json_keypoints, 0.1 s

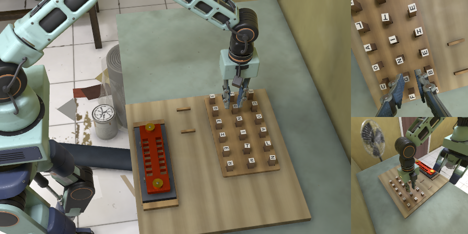R 620 55 97, -1 0 -100, -100 3 1, 26. Base. Camera 324 -823 1162, 9 62 -78, 99 -15 0
{"arm": {"points": [620.6, 55.4, 217.0, 642.9, 54.5, 96.9, 596.6, 55.8, 97.2]}, "base": [0.0, 0.0, 0.000]}

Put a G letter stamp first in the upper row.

{"arm": {"points": [629.8, 63.2, 211.0, 653.2, 62.9, 91.1, 606.8, 62.6, 91.0]}, "base": [-0.1, 0.0, 0.000]}
